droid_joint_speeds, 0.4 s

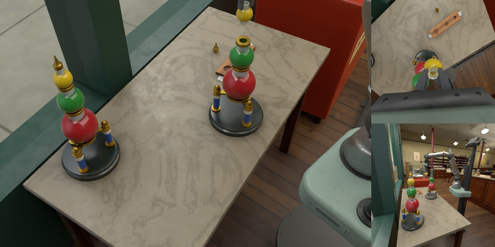R joints -4 19 -6 80 2 80 13, 561 -8 392, 0 0 -100, -27 -96 0, 24. Torso joints 439. Base. Camera -106 814 1085, 49 -41 -77, -67 -74 -3

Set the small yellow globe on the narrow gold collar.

[-0.24, -0.34, 0.10, 0.18, -0.05, 0.16, 0.34, 1.00, 0.000, 0.000, 0.000, 0.000]
